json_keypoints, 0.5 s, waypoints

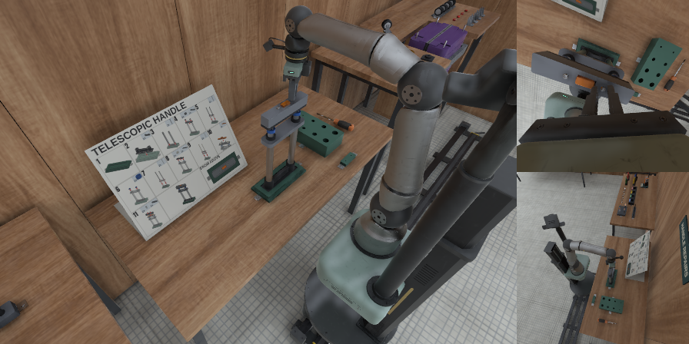R 460 -32 1074, -1 0 -100, 44 -90 0, 16. Base. Camera -45 653 1633, 46 -49 -74, -72 -69 0
{"arm": {"points": [460.4, -31.9, 1194.4, 452.0, -15.9, 1074.5, 467.5, -48.1, 1074.4]}, "base": [0.0, 0.0, 0.000]}

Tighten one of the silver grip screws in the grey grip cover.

{"arm": {"points": [459.9, -31.3, 1194.6, 441.7, -31.2, 1074.7, 477.4, -32.4, 1074.6]}}
